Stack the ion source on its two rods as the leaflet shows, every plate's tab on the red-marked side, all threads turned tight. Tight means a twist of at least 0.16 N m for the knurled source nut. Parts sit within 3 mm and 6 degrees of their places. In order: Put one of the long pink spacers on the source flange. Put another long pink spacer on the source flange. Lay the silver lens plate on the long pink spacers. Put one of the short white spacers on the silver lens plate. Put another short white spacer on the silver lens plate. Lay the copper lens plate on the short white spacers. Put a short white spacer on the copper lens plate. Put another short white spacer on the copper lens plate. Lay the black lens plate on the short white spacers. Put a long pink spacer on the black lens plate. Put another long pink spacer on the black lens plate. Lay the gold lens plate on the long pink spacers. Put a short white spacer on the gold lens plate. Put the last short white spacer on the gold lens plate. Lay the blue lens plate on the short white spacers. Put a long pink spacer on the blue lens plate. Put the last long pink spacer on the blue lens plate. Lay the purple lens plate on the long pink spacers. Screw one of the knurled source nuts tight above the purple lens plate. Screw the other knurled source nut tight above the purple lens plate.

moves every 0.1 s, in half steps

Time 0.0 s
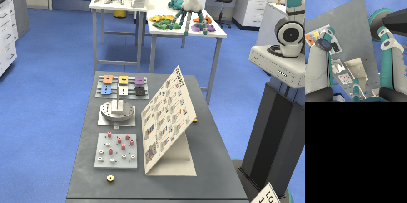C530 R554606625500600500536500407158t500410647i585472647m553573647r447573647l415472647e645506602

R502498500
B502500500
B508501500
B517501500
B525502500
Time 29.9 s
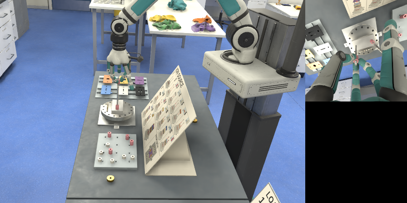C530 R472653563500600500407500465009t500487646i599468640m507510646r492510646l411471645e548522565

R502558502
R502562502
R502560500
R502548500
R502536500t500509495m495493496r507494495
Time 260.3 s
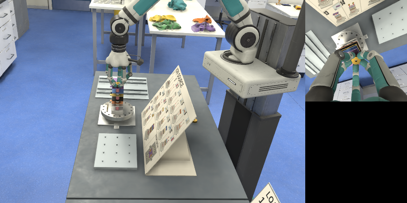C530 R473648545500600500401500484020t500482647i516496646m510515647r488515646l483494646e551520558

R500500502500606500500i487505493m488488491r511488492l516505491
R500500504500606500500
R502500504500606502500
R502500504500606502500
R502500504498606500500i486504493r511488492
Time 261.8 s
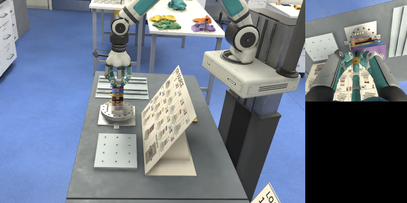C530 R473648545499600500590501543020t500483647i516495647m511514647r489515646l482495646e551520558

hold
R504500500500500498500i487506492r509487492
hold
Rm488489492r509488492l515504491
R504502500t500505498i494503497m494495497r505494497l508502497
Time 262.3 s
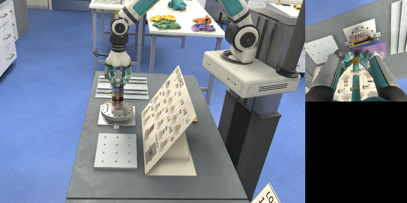C530 R473648545500600500592500539020t500483647i516495647m511514647r488515646l482495646e551520558

R504504500t500499500i500499500m500499500r501500500l500501500
R504506500500500500500i500499500m501500500r500501500l499500500
Ri501500500m500501500
R502504500500472500500t500500499m500501499r500501499l499500499
R502500502500430500500t500499499i501500499m500502499r499502499
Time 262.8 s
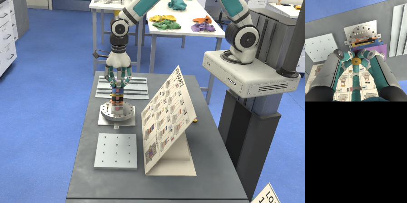C530 R473649545500600500589500546024t500480647i519494647m512516647r488517647l481494647e550521558

R502498502500402500500t500495499i505498499m503504499r497505499l495498499
R502498502500394500500t500494500i506497499r497504500l495498500
R502498500500394500500t500496500i505498500m502503500r498502501
R502498500498394500500i502499500l499499501
R502498502498394500500
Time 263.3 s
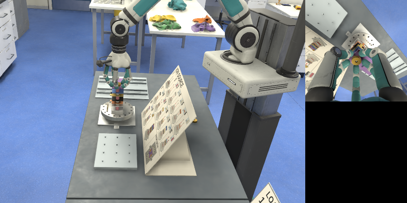C530 R473649545500600500505500600034t500475646i524492646m514520646r485520647l476492647e550521558

R500498502500394500500t500501500i499500500
R500498502500394500500
R502498502500394500500
R502498502500394500500
R502498502500394500500
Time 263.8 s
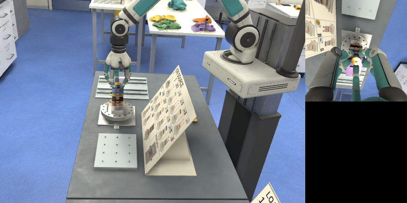C530 R473649545500600500419500559033t500476646i523492646m514520646r485520647l477492647e550521558

R502498502500394500500
R502500502500394500500
R502498502500394500500
R502498500500394500500
R502498500500394500500
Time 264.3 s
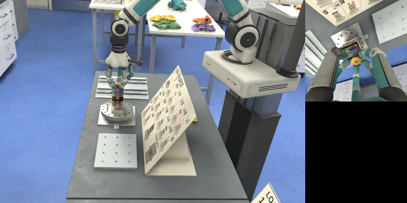C530 R473649545500600500406500465033t500476646i523492646m514520646r485520647l477492647e550520558

R502500502500394500500
R502498502500394500500
R502498502500394500500
R502498502500394500500
R502498502500394500500
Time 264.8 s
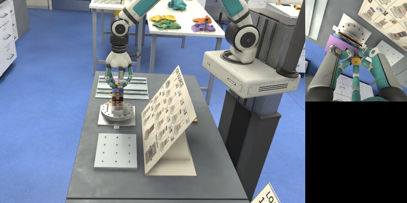C530 R473649545500600500477500403033t500476646i523492646m514520646r485520647l477492647e550521558

R500498500500394500500
R500498500500394500500
R502500502500394500500
R502498502500394500500
R502498502500394500500
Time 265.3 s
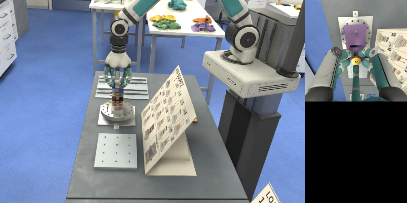C530 R473649545500600500569500427033t500476646i523492646m514520646r485520647l477492647e550521558

R502498502500394500500
R502498502500394500500
R502498502500406500500t500502500i498501500m499498500r502498500l503501500
R502498500500446502500t500504500i496502500m497496500r503496500l505502500
Rt500504500r503496500l505502500
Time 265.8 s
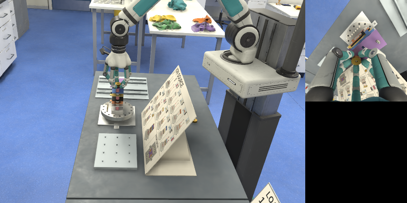C530 R473649545500600500600500492028t500478646i521493647m513518647r487518647l479493647e550521558

Rt500504500i496502500m497496500r503495500l505502500
R502498502498514500500t500504500i495501500m497496500r503495500l505502500
R502498502498554500500t500501500i495501500m499500500r503495500l506502500
R502500502500590500500t500503499i496501498m497497498r503496498l505501498
R502500502500604500500t500507496i491504494m493492494r506492493l510502493
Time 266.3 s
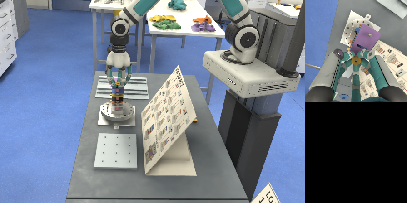C530 R473648545500600500591500457023t500480647i518494648m512516647r489515648l482495648e550520558

R502500502500606500500t500511494i486506491m490487491r509487490l516504490
R502500502500606500500l516504490
R502498502500606500500
R502498502500606500500
R502498502500606500500m490489492
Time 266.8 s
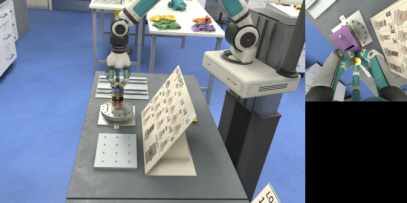C530 R473649545500600500505500400021t500482646i517494646m511515646r489514646l483495646e550521558

R502496502500606500500
R502496502498606500500
R502498502498606500500
R502498502500606500500
R502496500500606500500
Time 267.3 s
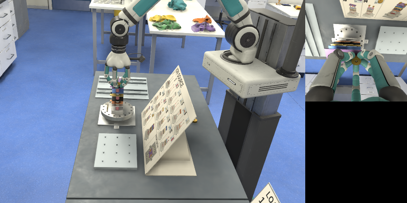C530 R473649545500600500420500441021t500482646i518495646m511515646r489514646l483495646e550521558

R502496500500606500500
R502498502500606500500
R502496500500606500500
R502496500500606500500
R502496502500606500500
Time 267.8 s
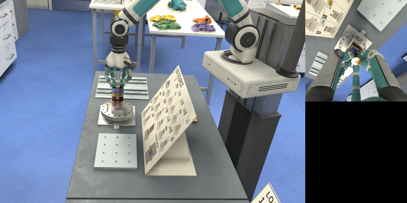C530 R473649545500600500403500525021t500482646i518495646m511515646r489514646l483495646e550521558

R502496502500606502500
R502496502500606502500r510489492l515503492
R502496502500606500500
R500496502500606500500
R500496502500606500500
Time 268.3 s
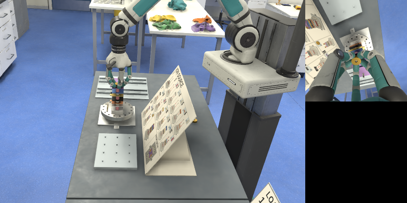C530 R473649545500600500476500597021t500482646i517495646m511515646r489515646l483495646e550521558

R502496502500606502500
R502496502500606502500
R502496502500606500500
R500496502500606500500
R502496502500606500500
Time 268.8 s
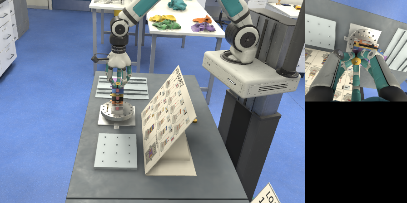C530 R473649545500600500568500573021t500482646i517495646m511515646r489515646l483495646e550521558

R502496502500602500500
R502496502500570500500
R502496502500530500500
hold
hold
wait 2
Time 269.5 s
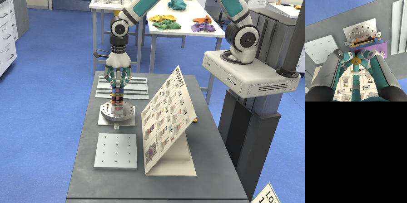C530 R473649545500600500592500540021t500482646i518495646m511515646r489515646l483495646e550521558

hold
R502494502
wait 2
Rt500506497i492503496m494494496r506493496l509502495
Rt500501499i499500499m499499499r501499499l502500499
R502494502500502500500t500499500i501500500m500501500r500501500l499500500
R502496502500494500500r500501500
R502496502500458500500t500499500i501500500m500501500
R502498502500418500500m501501500r500501500l499500500
